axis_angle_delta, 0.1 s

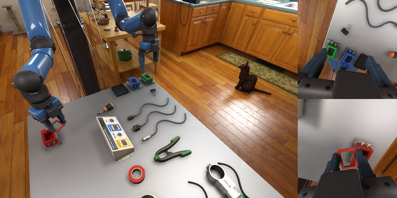R 572 -444 896, 0 1 -100, 30 -95 -1, 41. L 619 65 1002, 0 0 -100, 0 -100 0, 94. Base. Camera 1125 -463 1406, -51 53 -67, 72 69 0

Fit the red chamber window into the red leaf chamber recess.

right position: -0.7 -2.1 -0.4; rotation: -0.03 0.01 -1.00 14.0; gripper: 3.5
left position: 0.0 0.0 0.0
base: 0.0 0.0 0.0
